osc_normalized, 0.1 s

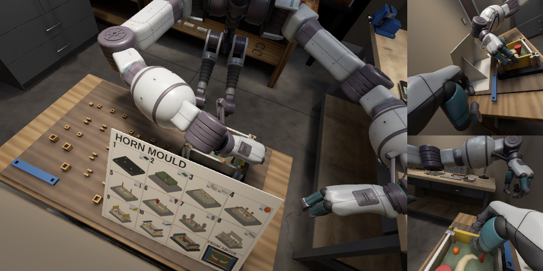R 764 125 900, -40 18 -90, 25 96 8, 2, tips 22 46 153, 33 68 155, 10 68 154. L 930 301 956, 3 -13 -99, -26 96 -13, 8, tips 24 -38 133, 26 -79 135, 9 -54 93. Base. Camera 1135 -41 1494, -57 1 -82, -16 98 13

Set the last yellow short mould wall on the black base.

[-0.002, -0.002, -0.011, -0.001, -0.006, -0.001, 1.00, 0.000, 0.000, 0.000, 0.000, 0.000, 0.000, 0.000, 0.000, 0.000, 0.000, 0.000, 0.000, 0.000, 0.000, 0.000, 0.86, 0.000, 0.000, 0.000, 0.000, 0.000, 0.000, 0.000, 0.000, 0.000, 0.000, 0.000, 0.000]
